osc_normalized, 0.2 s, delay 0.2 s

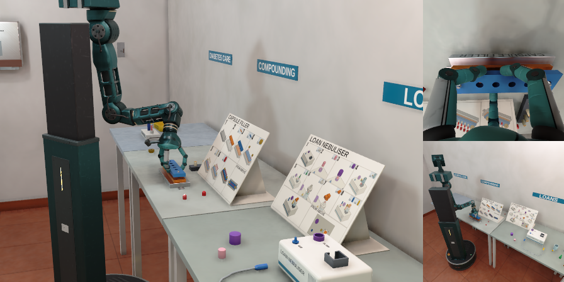R 156 -292 57, 3 2 -100, 90 44 4, 47, tips 0 -23 149, 20 11 148, -42 24 152. Base. Camera -1305 -1664 655, 76 60 -23, 62 -78 0

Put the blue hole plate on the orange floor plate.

[0.001, -0.002, -0.008, 0.000, 0.000, 0.000, 0.58, 0.000, 0.000, 0.000, 0.000, 0.000, 0.000, 0.000, 0.000, 0.000, 0.000, 0.000, 0.000]
